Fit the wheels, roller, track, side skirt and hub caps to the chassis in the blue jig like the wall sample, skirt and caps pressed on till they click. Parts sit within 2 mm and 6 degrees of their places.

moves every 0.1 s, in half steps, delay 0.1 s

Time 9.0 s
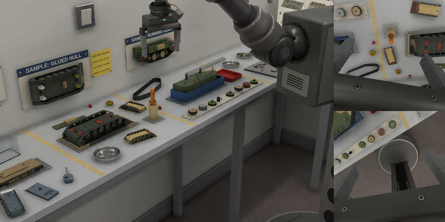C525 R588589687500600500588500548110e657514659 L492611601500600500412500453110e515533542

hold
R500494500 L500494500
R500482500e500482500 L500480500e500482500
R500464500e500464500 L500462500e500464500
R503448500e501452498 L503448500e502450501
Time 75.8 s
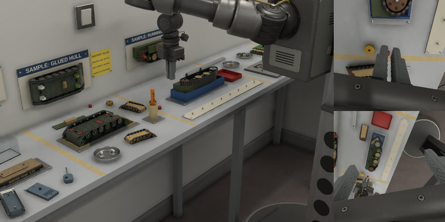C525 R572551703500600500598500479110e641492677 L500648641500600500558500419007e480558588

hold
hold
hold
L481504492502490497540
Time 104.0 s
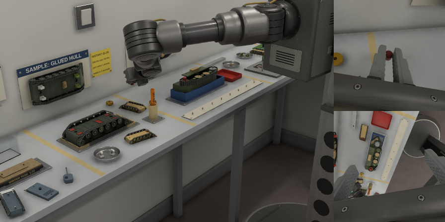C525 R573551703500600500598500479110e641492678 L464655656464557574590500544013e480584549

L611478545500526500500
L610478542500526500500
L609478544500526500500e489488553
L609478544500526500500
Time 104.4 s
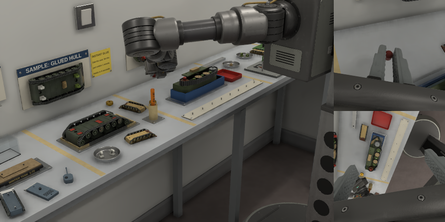C525 R573551703500600500598500479110e641492678 L486651665478557579596500527013e478584556

L609476544500526500500
L612478543500526500500
L610480542500526500500
L613484541500526500500e499486590
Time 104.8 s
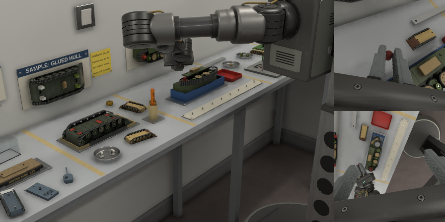C525 R573551703500600500598500479110e641492677 L508646674492557582600500510013e477582568

L612488543500526500500
L612490543500526500500
L604492540498524499500
L595494536501522498500e515492589
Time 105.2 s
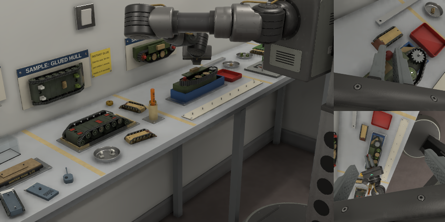C525 R573551703500600500598500479110e641492677 L533643683508557582599501490013e478580592

L572504527500518500500e514504567
L544522514500514500500e511524533
L518524506e504532508
L504516501e498520499
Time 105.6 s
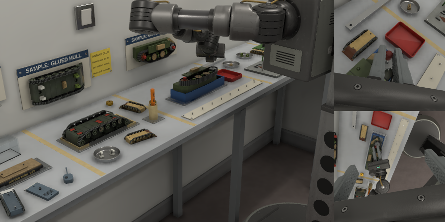C525 R573551703500600500598500479110e641492677 L546646688517558580598500479013e480583601

hold
hold
hold
L500504497
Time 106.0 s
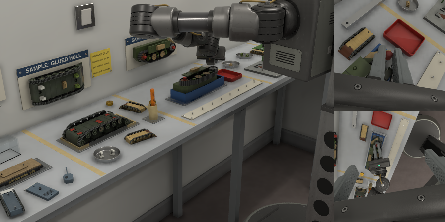C525 R573551703500600500598500479110e641492678 L546647688518557580598500478013e480584601

L499508494
L500514497
L500516500500502500500
L500518500
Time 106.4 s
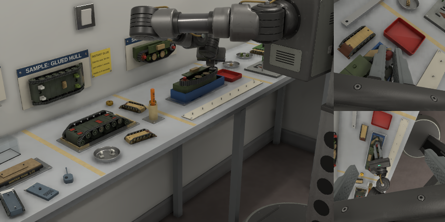C525 R573551703500600500598500479110e641492678 L546648687518557580598500479013e480585600

L500514500
L501510498
hold
hold
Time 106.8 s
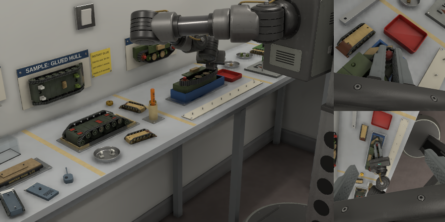C525 R573551703500600500598500479110e641492678 L546651687518557580597500478013e480589599

L500508503
L501516506
L501522506
L501526508
